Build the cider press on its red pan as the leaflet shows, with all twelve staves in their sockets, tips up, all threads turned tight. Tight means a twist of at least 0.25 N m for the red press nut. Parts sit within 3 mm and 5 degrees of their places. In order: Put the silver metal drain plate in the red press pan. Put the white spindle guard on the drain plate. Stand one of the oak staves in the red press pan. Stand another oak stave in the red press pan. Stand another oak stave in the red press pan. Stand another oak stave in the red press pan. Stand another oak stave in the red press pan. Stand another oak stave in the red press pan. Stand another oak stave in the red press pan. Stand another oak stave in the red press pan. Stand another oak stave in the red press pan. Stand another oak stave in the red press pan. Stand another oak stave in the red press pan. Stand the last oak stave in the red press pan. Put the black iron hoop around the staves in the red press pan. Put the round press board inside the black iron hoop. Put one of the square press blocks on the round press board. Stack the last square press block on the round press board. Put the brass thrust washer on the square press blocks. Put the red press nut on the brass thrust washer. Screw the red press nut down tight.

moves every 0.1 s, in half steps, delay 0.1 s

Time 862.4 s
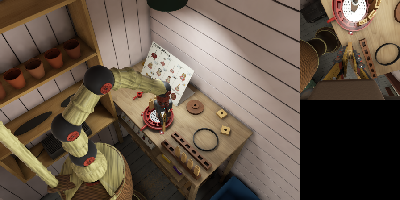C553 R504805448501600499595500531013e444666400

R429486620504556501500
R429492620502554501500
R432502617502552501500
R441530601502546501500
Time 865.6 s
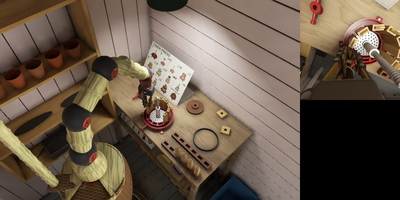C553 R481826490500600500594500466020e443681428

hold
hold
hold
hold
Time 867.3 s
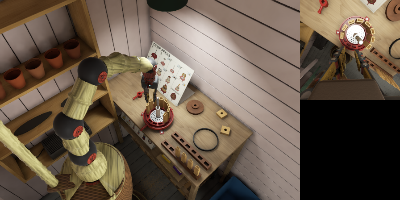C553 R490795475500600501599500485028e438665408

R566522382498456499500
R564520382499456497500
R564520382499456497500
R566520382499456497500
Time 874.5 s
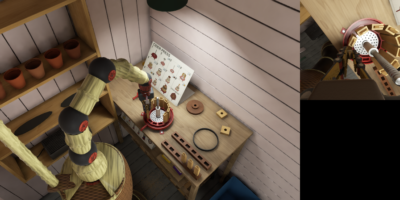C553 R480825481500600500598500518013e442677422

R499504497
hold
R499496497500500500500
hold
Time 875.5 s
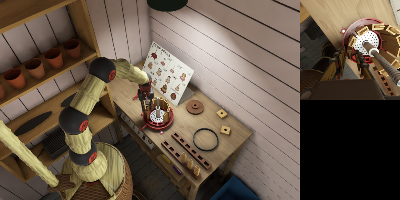C553 R480824481500600500598500518028e442678422

R499420496
R507426485500498500500
R518452468499494502500
R538478445499490502500
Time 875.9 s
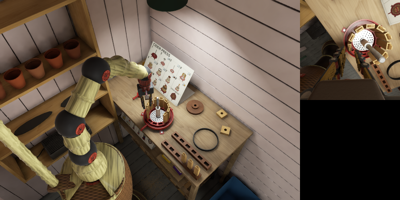C553 R481810479500600500598499519028e438671415

R556496421500486500500
R567504401500482500500
R572504393498480499500
R575504389498478499500
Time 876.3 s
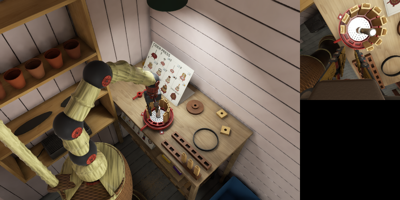C553 R492810463499600501596500529028e441669408

R575504389499478497500
R575504389501480498500
R574504391499480497500
R577506390499480497500
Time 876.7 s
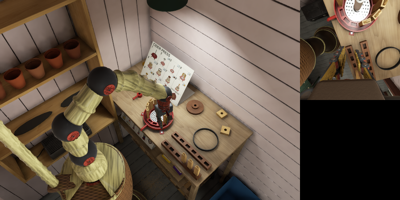C553 R507811440499600501590500543028e447668399

R576506392499478497500
R577506390498478499500
R576504392498480499500
R570504398499482497500
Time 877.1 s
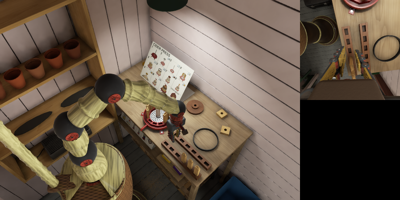C553 R523813418499600501583500556028e454669391

R562504410499484497500
R542514433497488497500
R525522460497492497500
R510522482
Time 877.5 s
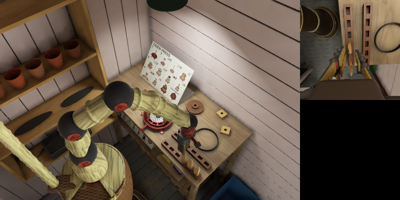C553 R534816402499600501577500564028e462672385

R504514495
R500506500
hold
hold
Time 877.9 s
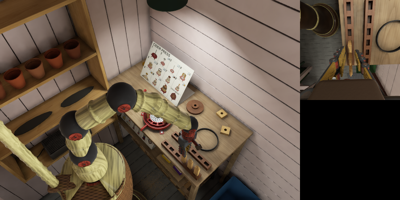C553 R535819401500600500576500565028e465674384

hold
R497510497
R497524497
R497540497
R499544497502498501472
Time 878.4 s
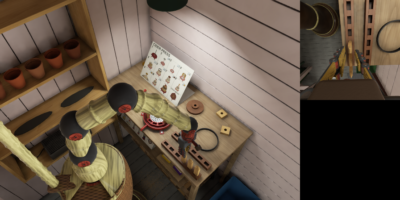C553 R534822401500600500576500565028e466675385

R496544499
R497534497
R497516497
hold
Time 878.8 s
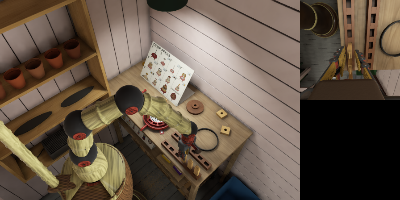C553 R535831401499600500576500565026e471680386

hold
hold
hold
R501498498
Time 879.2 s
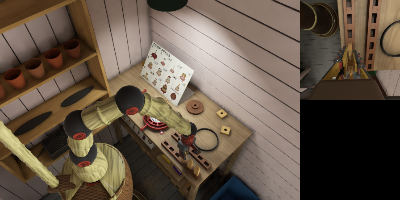C553 R534831401500600500576500565013e471680386

hold
R499488497
R497470497
R496444501
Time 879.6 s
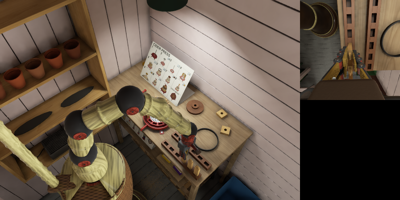C553 R535831401499600500576500565013e471680386

R489420507
R477422526
R458446554
R436476583
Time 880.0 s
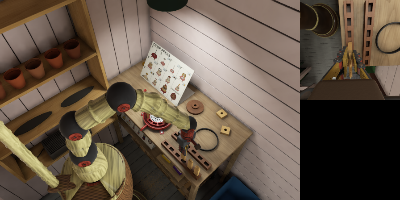C553 R533818403501600501576499565013e463673385

R426488602
R417494610
R415498612
R413498609502500501500
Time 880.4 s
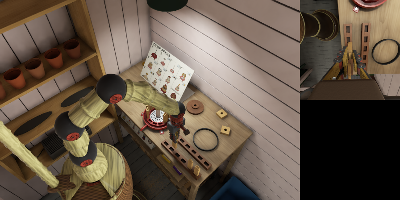C553 R519815423500600499576500565013e454670393

R415498610
R415498610
R415498612
R417498610501502503500
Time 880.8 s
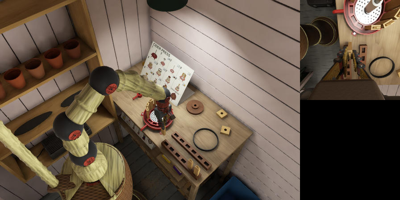C553 R503815446501600499576500565013e447669402

R419498604
R433502588
R449510564
R470514537
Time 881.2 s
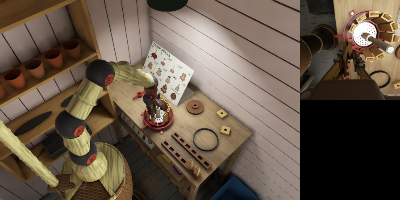C553 R488816467501600499576500564013e442671412

R485514514
R496510501
hold
R499498497
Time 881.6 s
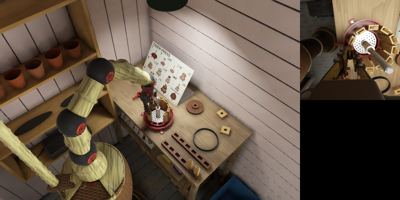C553 R484819472500600500576500564013e442673415

hold
hold
hold
hold
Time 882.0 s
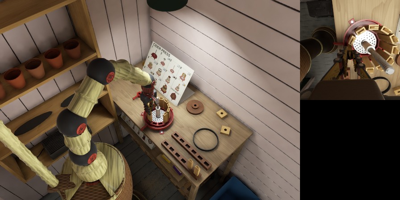C553 R484819473500600500576500564013e442673416

R497498497
R497500497
R497502497
R497504497
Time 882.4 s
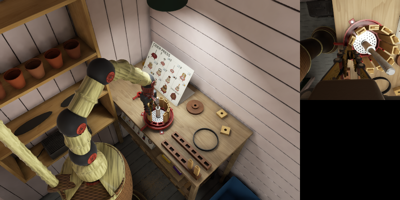C553 R484820472500600500576500564013e442673416

R497504497
R499506497
R499506497
R497508495
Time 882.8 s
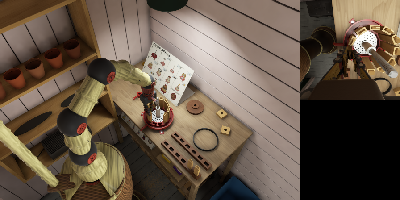C553 R484821472500600500576500565013e443674416

R497508497501500498500
R499510497
R499508497
R499508497500500500515
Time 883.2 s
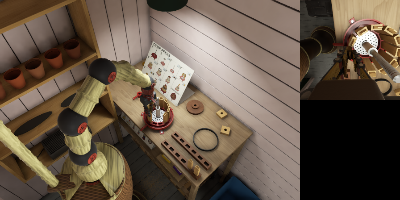C553 R484824472500600500576500565013e444675417

R499508497
R499508497
R499504497
Re494512494
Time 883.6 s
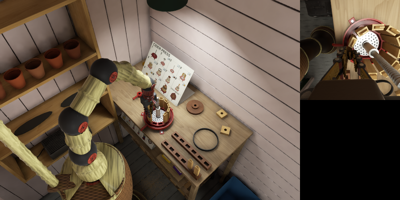C553 R484826472500600500576500565017e445676419

hold
hold
R497496497
hold
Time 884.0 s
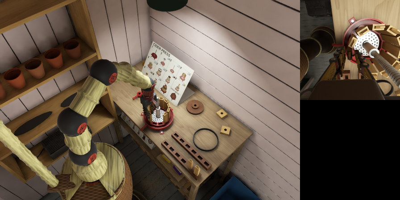C553 R484826472500600500576500565028e444677418

hold
R499480497
R499460497
R499430497
R498418493
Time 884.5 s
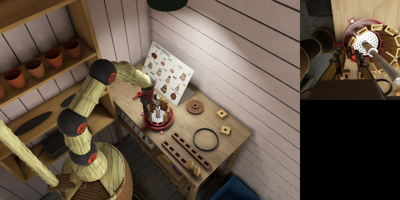C553 R484823473500600500576500565028e443675417

R509428484
R523454467
R544482440
R562496417
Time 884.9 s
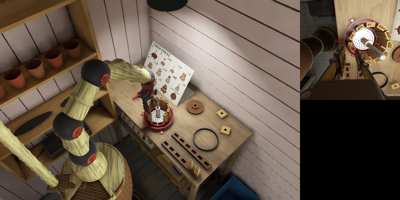C553 R486810469500600500576500565028e439669409

R574504399500500500500
R578504392
R579504389
R577504388
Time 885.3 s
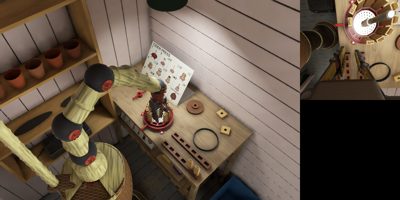C553 R500810451500600501576500565028e444668401

R579504389
R579506389
R581506389
R581506389
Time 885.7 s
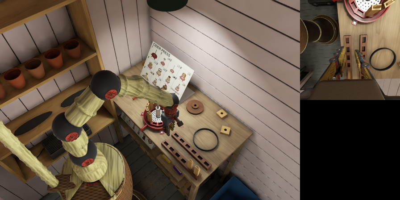C553 R516812428500600501576500565028e451668393

R581506389
R581504389
R575504396
R567506406499500497500
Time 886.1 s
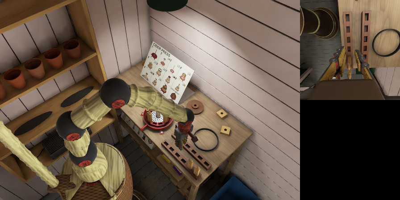C553 R532813406499600501576500565028e460671386

R547514431
R528522456
R512522481
R502516494
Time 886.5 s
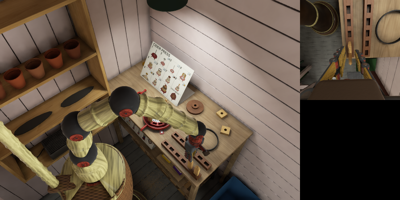C553 R542816391500600501576500565028e468675380

Re503516503
hold
R498498499
hold
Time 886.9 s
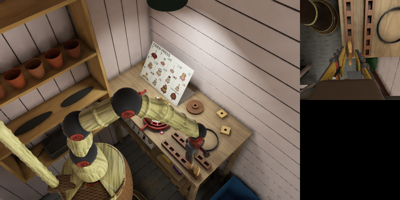C553 R543819391500600500576500565028e469676380

hold
hold
hold
R496496499
hold
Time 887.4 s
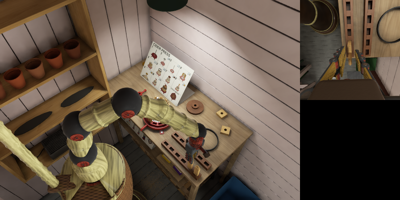C553 R543819391500600500576500565028e469677380

hold
hold
R496510499
R496524499501498503500
R495540496
